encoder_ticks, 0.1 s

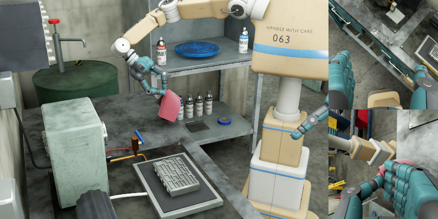R joints -22 82 78 124 -96 27, 220 -541 177, -17 69 -70, 55 -52 -65, 0, tips 0 -11 176, 43 13 182, 14 13 182, -14 13 182, -43 13 182. L joints 27 11 114 20 -103 108, 594 176 248, 53 -21 -82, -6 -98 21, 156, tips 0 97 180, 43 -93 183, 14 -93 183, -14 -93 183, -43 -93 183. Torso joints 677. Camera 1656 127 837, -82 -38 -44, -41 91 -2
1803,2976,2939,3460,959,2358,0,0,-11,176,43,13,182,14,13,182,-14,13,182,-43,13,182,2353,2170,3340,2281,873,3275,156,0,97,180,43,-93,183,14,-93,183,-14,-93,183,-43,-93,183,677

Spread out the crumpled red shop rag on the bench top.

1795,2970,2943,3476,945,2359,0,0,6,167,43,5,179,14,5,179,-14,5,179,-43,5,179,2353,2169,3339,2280,873,3274,156,0,97,180,43,-93,183,14,-93,183,-14,-93,183,-43,-93,183,677
